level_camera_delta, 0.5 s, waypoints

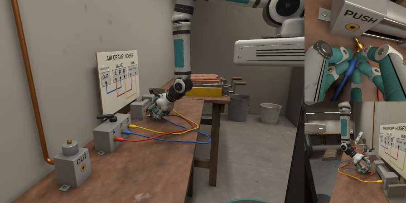R 0 343 1011, -54 68 49, 80 23 56, 19, tips 0 -19 144, 15 -4 143, 6 12 143, -10 17 145, -17 -8 145. Base. Camera 380, -1 27 96, 100 4 0

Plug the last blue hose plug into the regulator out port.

R500468501500500500481t500514492i482506487m488484487r512478484l522512484 B500500500
